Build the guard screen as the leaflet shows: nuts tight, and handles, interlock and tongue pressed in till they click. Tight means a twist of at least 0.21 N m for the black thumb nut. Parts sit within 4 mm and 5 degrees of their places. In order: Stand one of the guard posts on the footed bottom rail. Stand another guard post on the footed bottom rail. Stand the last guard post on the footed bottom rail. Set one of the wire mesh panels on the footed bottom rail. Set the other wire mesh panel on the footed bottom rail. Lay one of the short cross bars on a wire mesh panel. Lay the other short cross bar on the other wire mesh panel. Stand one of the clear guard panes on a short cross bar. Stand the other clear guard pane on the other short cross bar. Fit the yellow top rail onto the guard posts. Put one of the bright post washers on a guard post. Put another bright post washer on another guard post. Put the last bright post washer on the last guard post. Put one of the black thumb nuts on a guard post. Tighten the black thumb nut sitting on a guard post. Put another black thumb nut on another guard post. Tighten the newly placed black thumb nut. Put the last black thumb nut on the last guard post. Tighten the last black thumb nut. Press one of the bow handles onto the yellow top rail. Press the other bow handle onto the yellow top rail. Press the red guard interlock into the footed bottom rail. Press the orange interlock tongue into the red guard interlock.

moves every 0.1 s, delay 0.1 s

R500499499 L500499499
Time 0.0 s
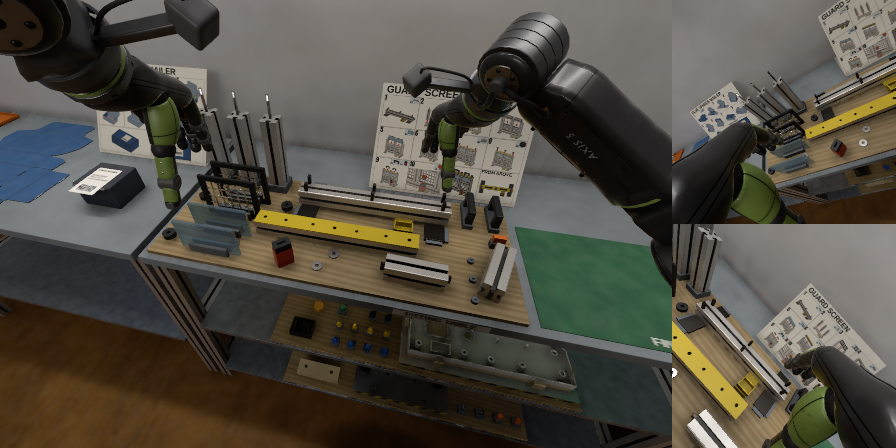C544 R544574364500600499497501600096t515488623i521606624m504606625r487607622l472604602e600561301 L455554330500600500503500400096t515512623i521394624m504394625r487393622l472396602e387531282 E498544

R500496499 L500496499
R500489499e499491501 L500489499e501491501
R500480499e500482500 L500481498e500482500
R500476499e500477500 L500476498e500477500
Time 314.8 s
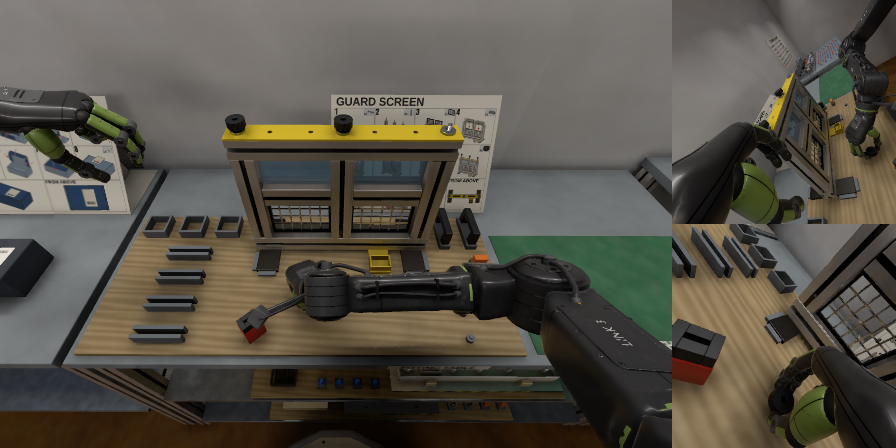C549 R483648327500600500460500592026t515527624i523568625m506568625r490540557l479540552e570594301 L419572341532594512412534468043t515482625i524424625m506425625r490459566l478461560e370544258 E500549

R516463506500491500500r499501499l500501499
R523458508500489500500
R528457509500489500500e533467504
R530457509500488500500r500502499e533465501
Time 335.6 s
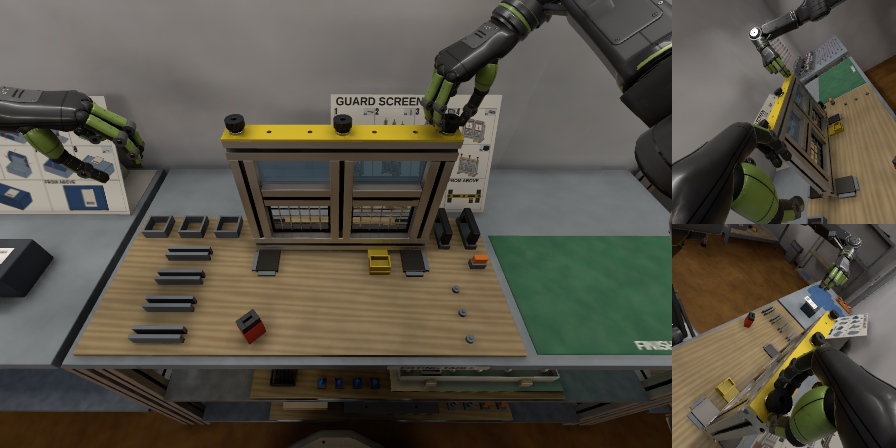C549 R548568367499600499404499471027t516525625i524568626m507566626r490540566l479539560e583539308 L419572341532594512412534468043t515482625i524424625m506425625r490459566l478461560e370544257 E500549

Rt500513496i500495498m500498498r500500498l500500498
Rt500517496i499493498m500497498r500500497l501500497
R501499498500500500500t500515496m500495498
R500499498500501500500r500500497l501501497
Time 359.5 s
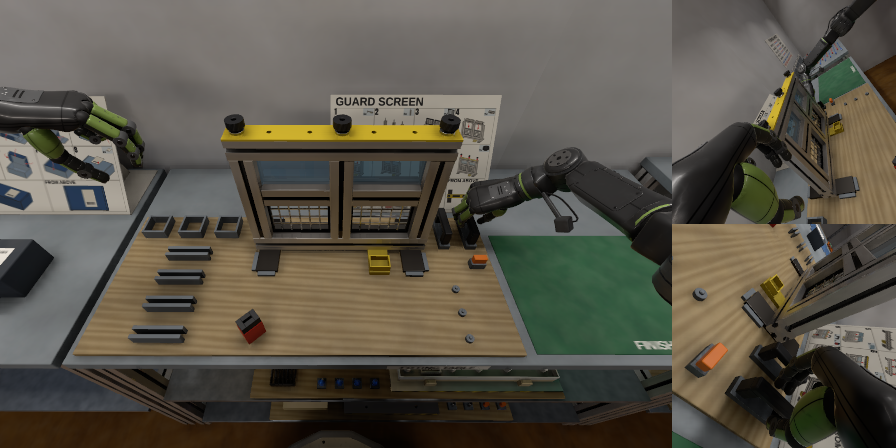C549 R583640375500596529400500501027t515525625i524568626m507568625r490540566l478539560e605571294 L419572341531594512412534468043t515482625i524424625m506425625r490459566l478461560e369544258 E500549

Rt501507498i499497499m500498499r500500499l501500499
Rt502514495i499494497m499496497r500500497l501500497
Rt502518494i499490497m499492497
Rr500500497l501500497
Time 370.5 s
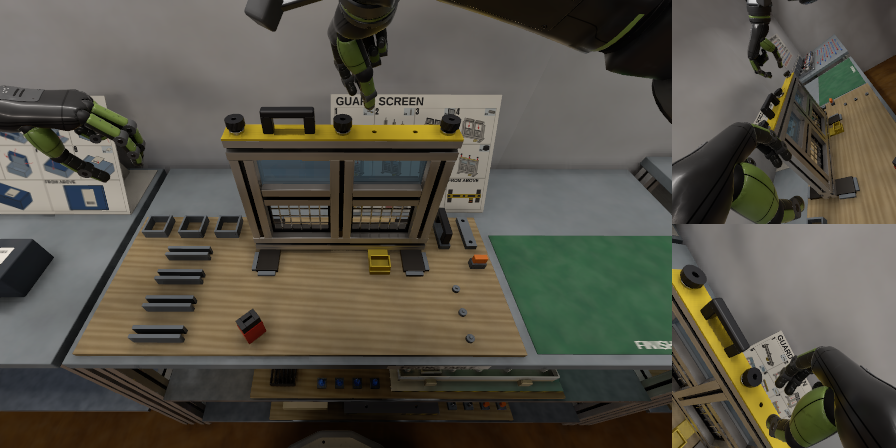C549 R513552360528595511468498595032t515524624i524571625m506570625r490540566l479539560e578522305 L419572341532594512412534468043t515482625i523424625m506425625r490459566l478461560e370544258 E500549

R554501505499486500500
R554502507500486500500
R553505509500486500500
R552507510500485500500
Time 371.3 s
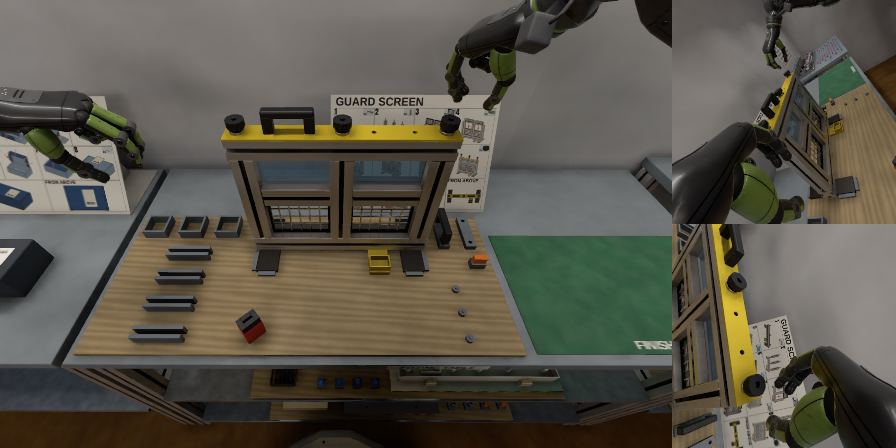C549 R559559368521595522429499570032t515523624i524570626m506571625r490540566l479539560e614539287 L419572341532594512412534468043t515482625i524424625m506425625r490459566l478461560e369544258 E500549

R538532513500485500500e509519493
R531539511500485500500
R521545508500485500500
R511548506500486499500
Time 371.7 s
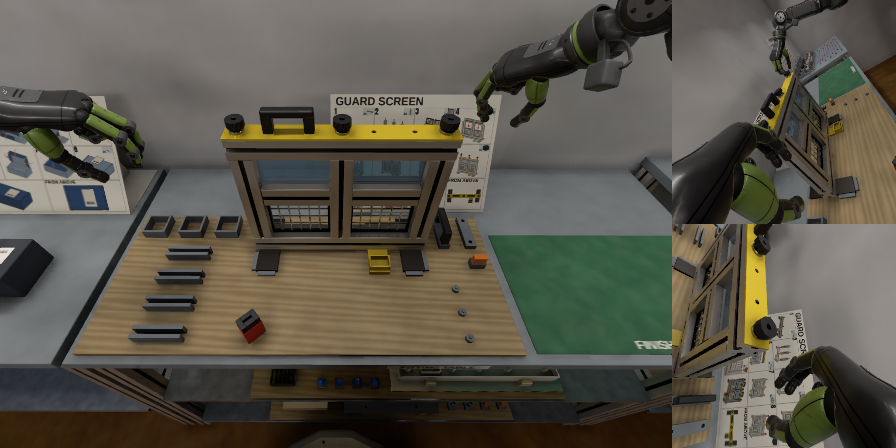C549 R574574374515596525415499553032t515523624i524570626m506571625r490540566l479539560e617548285 L419572341531594512412534468043t515482625i524424625m506425625r490459566l478461560e369544258 E500549

R503550504500486499500
R497551502500485500500
R493551500500485500500e493520506
R490550499501485500500
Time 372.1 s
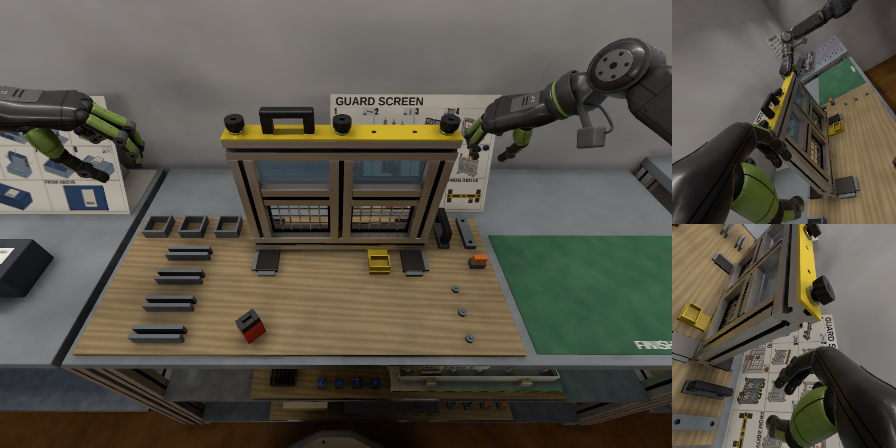C549 R575597376509596527406500533032t515523624i524570626m506571625r490540566l479539560e615558287 L419572341531594512412534468043t515482625i524424625m506425625r490459566l478461560e369543258 E500549

R489550498501486500500
R488549498500486500500
R489543498500487499500
R490537497500489500500
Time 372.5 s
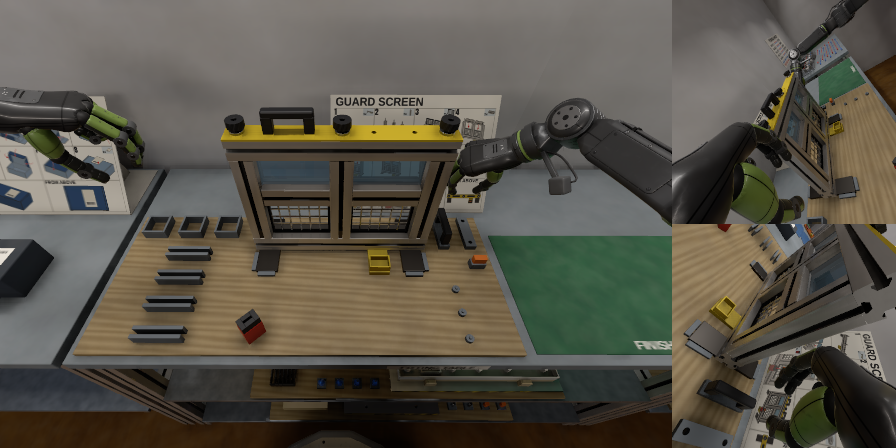C549 R569619376503596529401500512032t515523624i524570626m506571625r490540566l479539560e609568291 L419572341531594512412534468043t515482625i524424625m506425625r490459566l478461560e369544258 E500549

R494529498500492500500
R497521498500495500500e491508506
R499511498
hold
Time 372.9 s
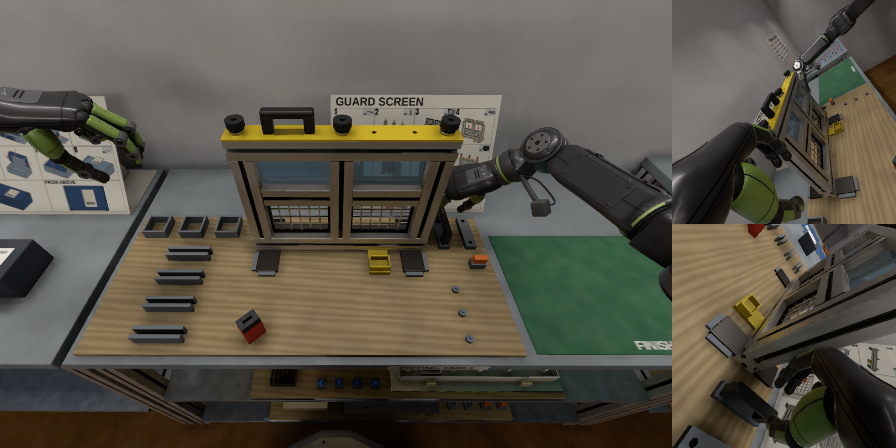C549 R567630375501596529400500501032t515523624i524570626m506571625r490540566l479539560e606572292 L419572341531594512412534468043t515482625i524424625m506425625r490459566l478461560e370544258 E500549

hold
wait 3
R500499500
hold
hold
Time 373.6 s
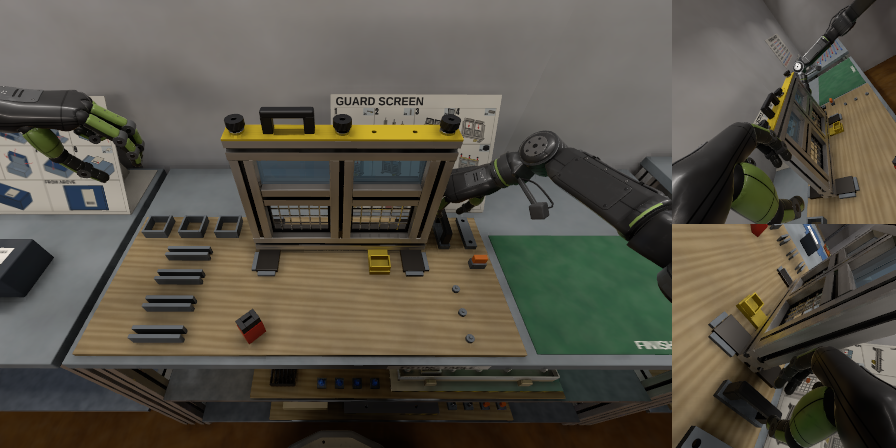C549 R567631375501596529400500502032t515523624i524570626m506571625r490540566l479539560e606572292 L419572341531594512412534468043t515482625i524424625m506425625r490459566l478461560e370544258 E500549

hold
R500507499
R500515500500499500500
R500517499
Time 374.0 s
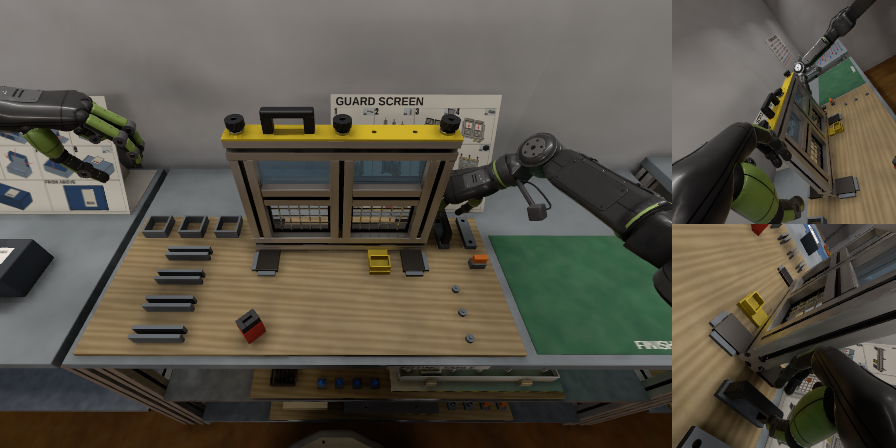C549 R567633375501596529400500501032t515523624i524570626m506571625r490540566l479539560e605572293 L419572341531594512412534468043t515482625i524424625m506425625r490459566l478461560e370544258 E500549

R500513499
R501510499
R501508499
R501504499
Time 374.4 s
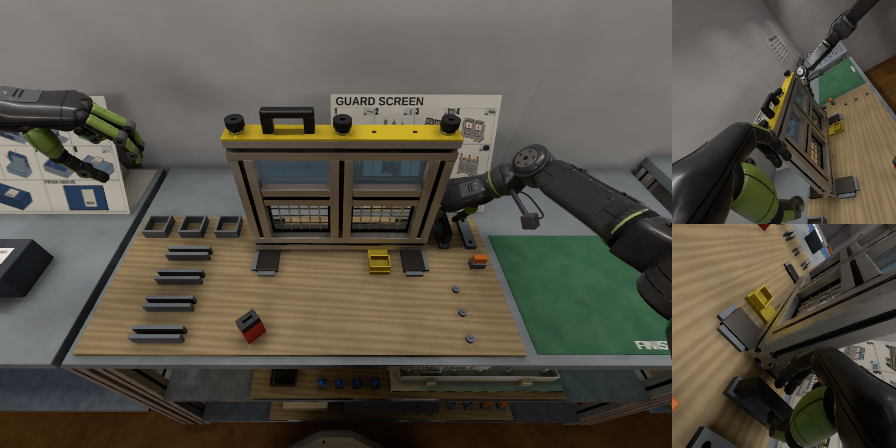C549 R567639376500596528400500501032t515523624i524570626m506571625r490540566l479539560e603576293 L419572341531594512412534468043t515482625i524424625m506425625r490459566l478461560e370544258 E500549

R500500499
hold
Rt500506500i500493499m500495500
Rt500512500i500488499m500489500
Ri500489500m500489500
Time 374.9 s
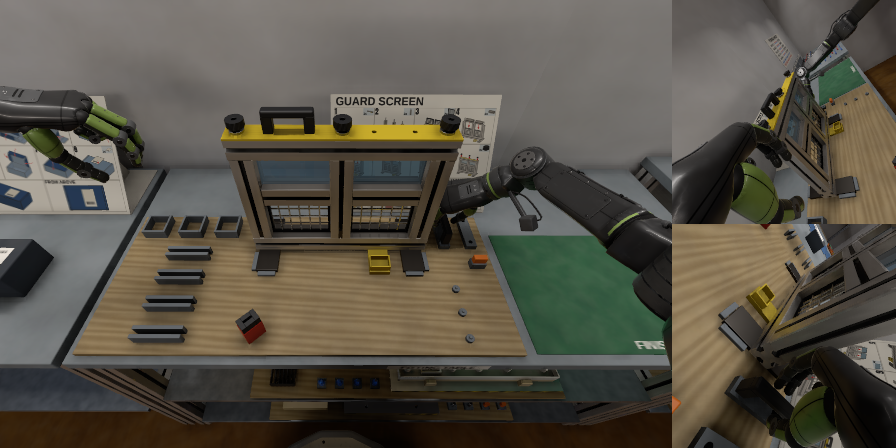C549 R567640376500596529400500501021t515529624i524564625m506566625r490540566l479539560e603576293 L419572341531594512412534468043t515482625i524424625m506425625r490459566l478461560e370544258 E500549

Rt500504500i500496500m500495500
Ri499499500m500500499
Rt501508497i499497498m500498498r500500498l500500499
Rt502514496i498494498m500494498r500500497l501500497
Rt502517494i499492497m499492497
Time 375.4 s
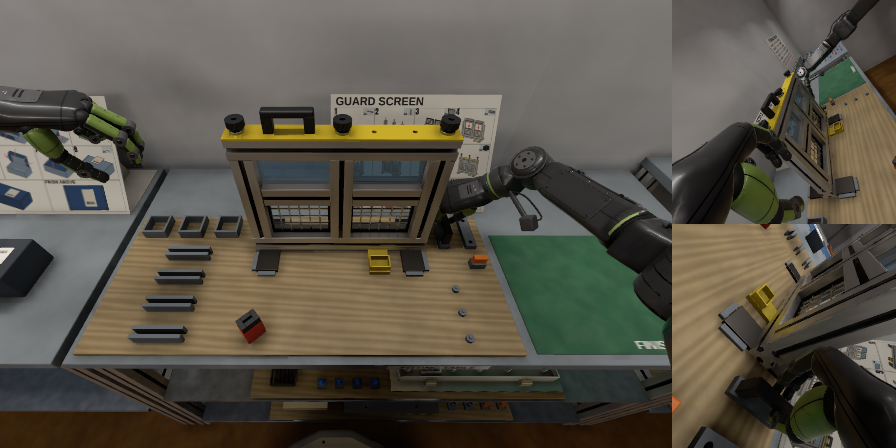C549 R567640376500596529400500501015t515531624i524561626m506562625r490540566l479539560e603576294 L419572341531594512412534468043t515482625i524424625m506425625r490459566l478461560e370544258 E500549

Rr500500497l501501497
Ri499491497m499492497r500500497l501500497
Rr500500497
Rr500500497l500500498
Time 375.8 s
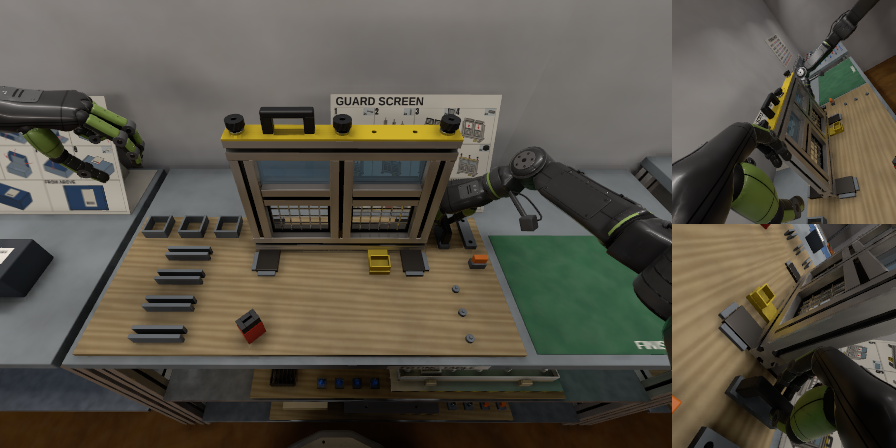C549 R567640376500596529400500501013t515533624i524561625m506561625r490540562l479540556e603576293 L419572341531594512412534468043t515482625i523424625m506425625r490459566l478461560e370544258 E500549

hold
R501498498r500501497l500500498
R501490498
R501480498501501500500l500501498
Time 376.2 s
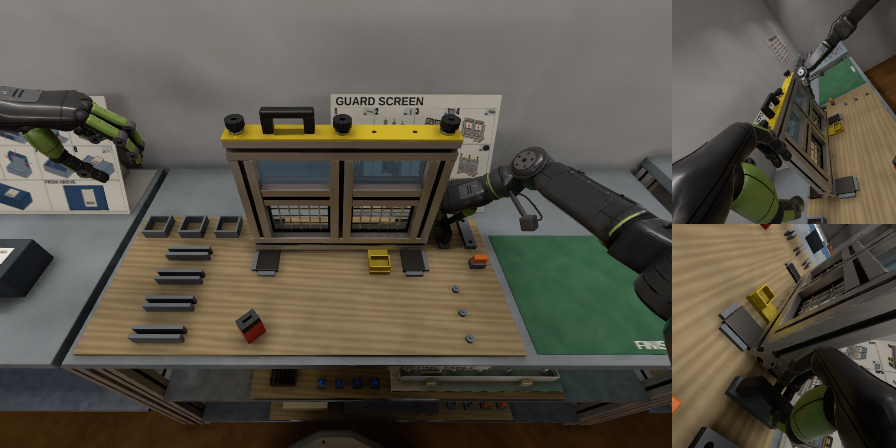C549 R567638375500596528400500501013t515533624i524561625m506561625r491541558l479539553e603576293 L419572341531594512412534468043t515482625i523424625m506425625r490459566l478461560e370544258 E500549

R504470494501506500500r499501498
R508464487500511500500e526479482
R512460480500515500500
R512459475500517501500t501515495r500502499l500501499
